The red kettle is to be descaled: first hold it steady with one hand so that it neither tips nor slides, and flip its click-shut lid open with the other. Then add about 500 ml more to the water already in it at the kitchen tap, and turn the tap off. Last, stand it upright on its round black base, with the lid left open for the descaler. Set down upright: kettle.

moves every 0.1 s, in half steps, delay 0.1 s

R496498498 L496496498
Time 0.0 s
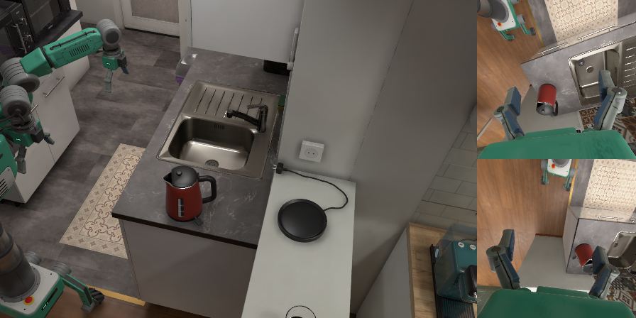C546 R359752479500600500532500595116e291735445 L397761593500600500532500595116e325729552

B501498502
B505494507
B509489515
B514483522
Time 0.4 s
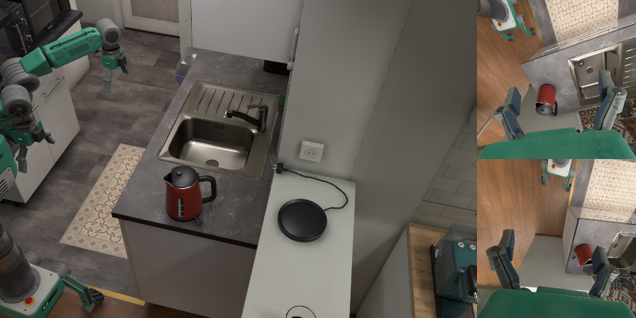C546 R360752480500600499531501595116e292735444 L396761594500600500531500595116e325729551

B519477529
B523472536
B527468542
B531464548
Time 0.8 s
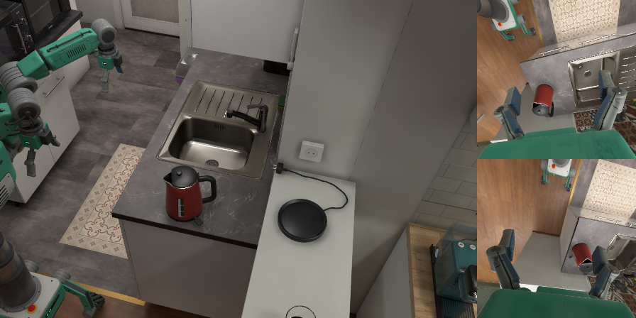C546 R367752476500600500521500598116e301735434 L391761593500600500522500598116e325729544

B536460554
B539456558
B541453562
B544451566
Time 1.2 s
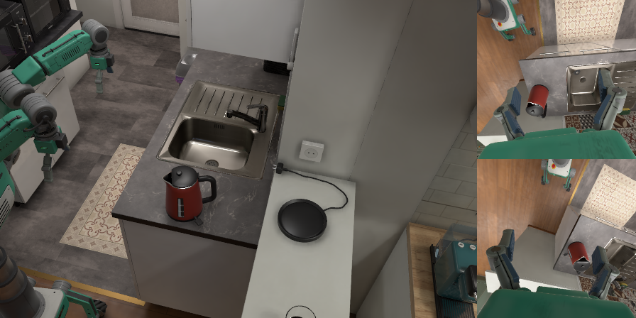C546 R380752472500600500505500600116e320735421 L384761591500600500505500600116e326729533

B546450568
L498498500 B547447571
B547447572
B548447573
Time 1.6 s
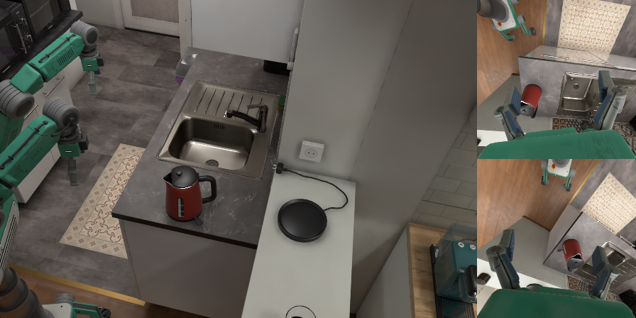C546 R396752470500600500484500599116e348735409 L375761588500600500484500599116e331729520

B549447572
B548447570
B546449569
B543451566
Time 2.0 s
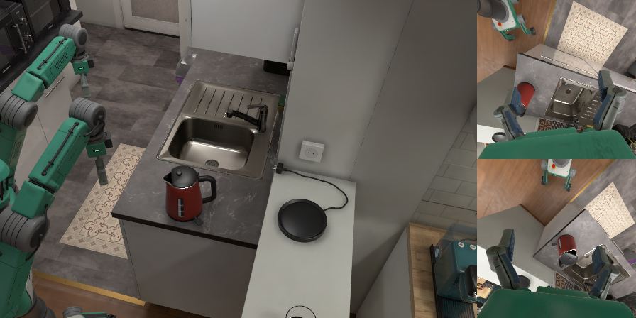C546 R413752472500600500463500593116e379736402 L368761582500600500463500593116e339729507

B541453562
B539456559
B536459555
B532463549
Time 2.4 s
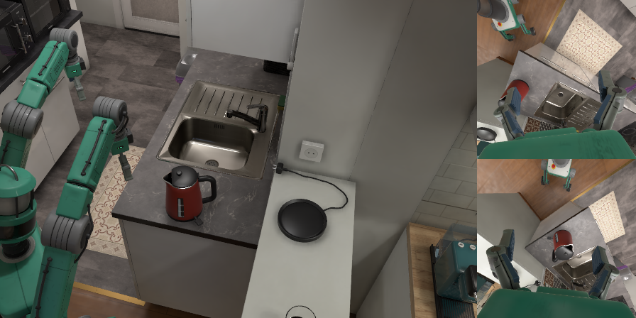C546 R427752476500600500446500584116e407736402 L362761576500600500447500585116e347729497

B528468543
B524472537
B519477530
B514482523
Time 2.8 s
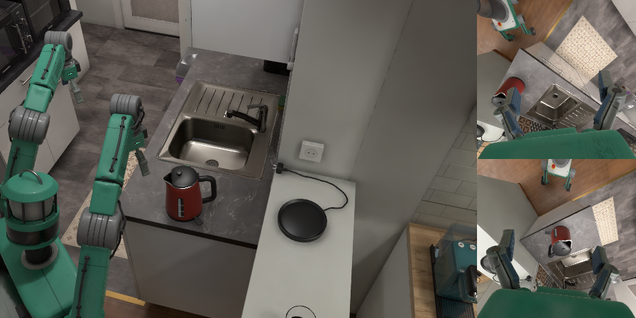C546 R436752480500600500436500577116e427736405 L359761572500600500436500577116e355729491

B510488515
B505494508
hold
hold
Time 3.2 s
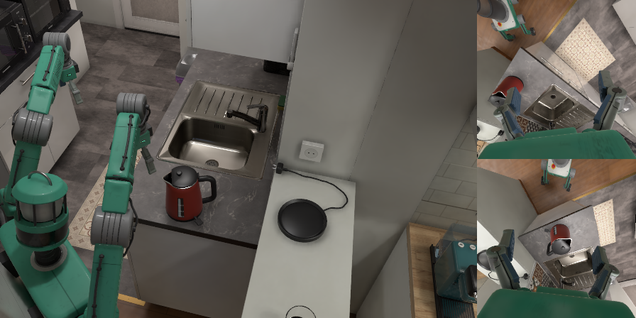C546 R439752482500600500433500574116e434736406 L358760570500600500433500575116e358729489

hold
hold
hold
hold
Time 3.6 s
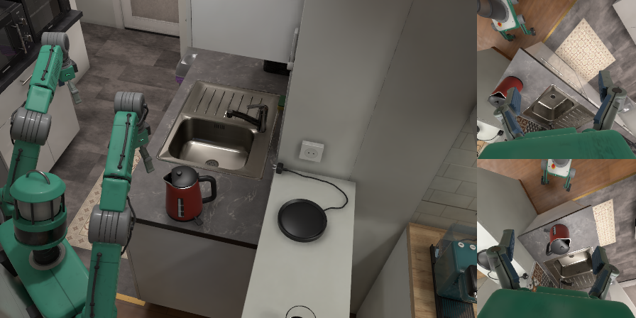C546 R437752483500600500433500574116e434736406 L357761571500600500433500575116e358729489

hold
hold
hold
hold
R500494496 L500492496
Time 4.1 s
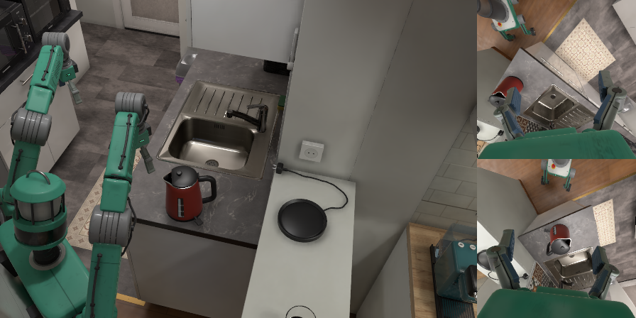C546 R438752482500600500433500574116e434735406 L357761571500600500433500575116e358729488

R499484494e501492508 L500482496e501488508
R499470494e501474506 L500468496e501472506
R499456494e499466510 L500454496e499462508
R500446496e496472521 L499444494e497460510
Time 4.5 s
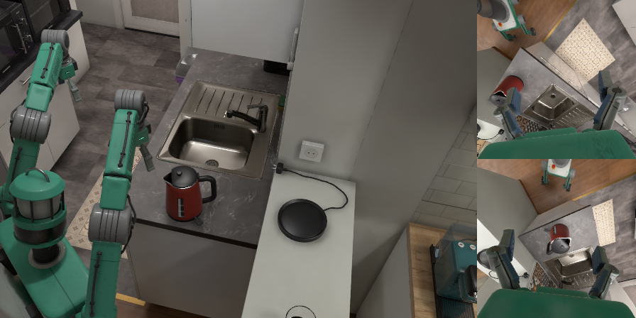C546 R438748482500600500433500574116e434732406 L357757571500600500433500575116e358726488

R500448496e498470518 L500446496e497460510
R500456496e501466510 L500454498e499460508
R499460494e501464506 L500460496e501462508
R501458494e501466508 L499458494e501462506
